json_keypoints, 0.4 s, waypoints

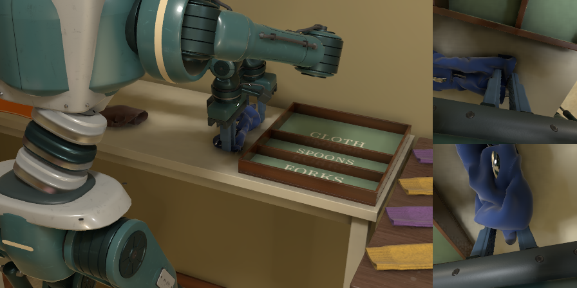R 539 -182 15, 17 -2 -99, 6 100 -1, 29. L 371 -178 16, 10 -1 -100, -99 6 -10, 14. Base. Camera -886 -650 719, 82 33 -46, 38 -93 1
{"right": {"points": [518.9, -179.4, 133.6, 537.7, -206.7, 15.7, 540.7, -157.3, 15.1]}, "left": {"points": [359.3, -176.9, 135.9, 354.3, -177.0, 14.8, 387.6, -179.0, 18.1]}, "base": [0.0, 0.0, 0.000]}

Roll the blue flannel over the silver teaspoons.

{"right": {"points": [519.1, -179.4, 133.7, 537.8, -206.4, 15.8, 540.8, -157.7, 15.2]}, "left": {"points": [359.7, -176.5, 134.8, 354.4, -176.5, 13.7, 387.6, -178.5, 16.9]}, "base": [0.0, 0.1, 0.000]}
